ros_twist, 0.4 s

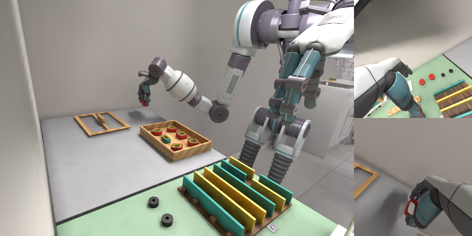R 393 -613 90, 0 -1 -100, -15 -99 1, 49, tips 22 23 153, 34 92 155, 9 93 155. L 598 280 333, 0 0 -100, -100 0 0, 119, tips 22 14 152, 30 -130 154, 6 -130 154. Base. Camera 991 404 416, -61 -72 -34, -78 63 7

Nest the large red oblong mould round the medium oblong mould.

right_twist: {linear: {x: 0.027, y: 0.084, z: 0.001}, angular: {x: 0.00, y: 0.00, z: 0.72}}
right_gripper: {position: 0.034}
right_thumb: {thumb_x: 0.000, thumb_y: 0.000, thumb_z: 0.000}
right_index: {index_x: 0.000, index_y: 0.000, index_z: 0.000}
right_middle: {middle_x: 0.000, middle_y: 0.000, middle_z: 0.000}
left_twist: {linear: {x: 0.000, y: 0.000, z: 0.000}, angular: {x: 0.00, y: 0.00, z: 0.00}}
left_gripper: {position: 0.119}
left_thumb: {thumb_x: 0.000, thumb_y: 0.000, thumb_z: 0.000}
left_index: {index_x: 0.000, index_y: 0.000, index_z: 0.000}
left_middle: {middle_x: 0.000, middle_y: 0.000, middle_z: 0.000}
cmd_vel: {linear: {x: 0.000, y: 0.000}, angular: {z: 0.000}}
